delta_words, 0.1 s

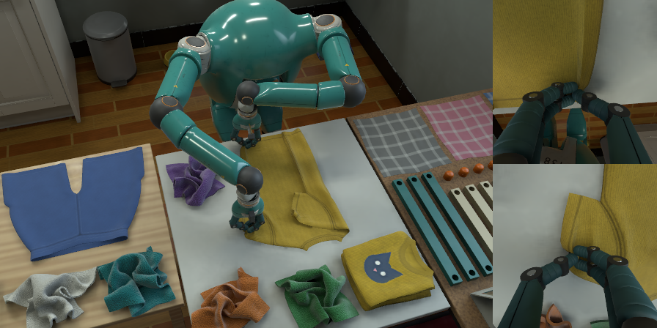R 29 1198 691, 0 100 0, 96 0 28, 0, tips 0 -4 141, 12 6 144, -12 6 144. L 26 1198 1014, -1 100 1, -99 -1 -14, 0, tips 0 5 141, 12 -4 143, -12 -7 144. Base. Camera 1993, 2 79 61, 100 -2 0

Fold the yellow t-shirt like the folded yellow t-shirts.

R right 1 down 2 tipaway 0t500519489i500483492m500484492 L right 1 down 2 tipaway 0t500482489i500514493m500516492 B500500500
